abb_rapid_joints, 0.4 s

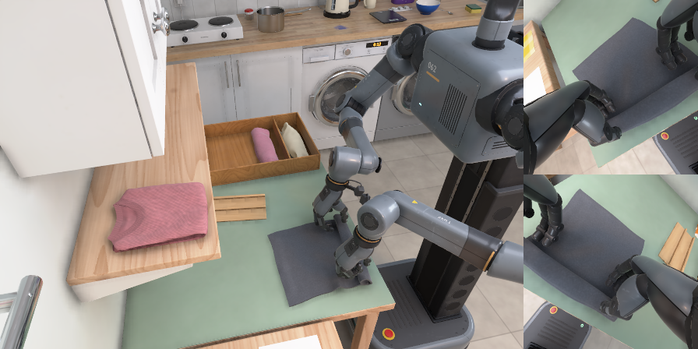R joints 28 26 -65 114 25 -94 79, 384 25 865, -43 4 -90, 90 -1 -44, 30, tips 17 24 124, 26 70 125, 6 70 125, -13 40 67. L joints 6 56 -43 129 34 -81 58, 382 187 865, -44 -3 -90, -90 0 44, 30, tips 16 -23 124, 26 -70 124, 6 -70 125, -13 -40 66. Torso joints 739. Base. Camera 714 732 1699, -12 -76 -64, -98 19 -5
T_ROB_R: MoveAbsJ [27.7,26.3,-65.4,114.1,25.3,-93.9,78.6], vmax, fine, tool0;
T_ROB_R: g_MoveTo 29.7;
T_ROB_R: Set_thumb [16.9,24.0,123.7];
T_ROB_R: Set_index [25.6,70.2,124.9];
T_ROB_R: Set_middle [5.6,70.2,124.5];
T_ROB_R: Set_ring [-13.1,39.9,66.8];
T_ROB_L: MoveAbsJ [5.8,55.6,-42.5,129.2,33.9,-81.5,58.0], vmax, fine, tool0;
T_ROB_L: g_MoveTo 30.3;
T_ROB_L: Set_thumb [16.4,-23.5,123.6];
T_ROB_L: Set_index [25.7,-70.3,124.4];
T_ROB_L: Set_middle [5.6,-70.4,124.6];
T_ROB_L: Set_ring [-13.1,-40.0,66.4];
Set_torso [738.9];
Set_base [0.0,0.0,0.0];

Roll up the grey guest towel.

T_ROB_R: MoveAbsJ [26.4,28.7,-70.2,120.0,13.3,-93.6,82.8], vmax, fine, tool0;
T_ROB_R: g_MoveTo 34.6;
T_ROB_R: Set_thumb [16.9,21.7,123.7];
T_ROB_R: Set_index [25.7,73.0,124.9];
T_ROB_R: Set_middle [5.6,72.0,124.5];
T_ROB_R: Set_ring [-13.1,39.9,66.9];
T_ROB_L: MoveAbsJ [-1.2,58.8,-42.2,135.7,21.0,-75.5,61.7], vmax, fine, tool0;
T_ROB_L: g_MoveTo 33.8;
T_ROB_L: Set_thumb [16.5,-21.9,123.6];
T_ROB_L: Set_index [25.6,-71.9,124.3];
T_ROB_L: Set_middle [5.6,-72.4,124.6];
T_ROB_L: Set_ring [-13.3,-39.9,66.5];
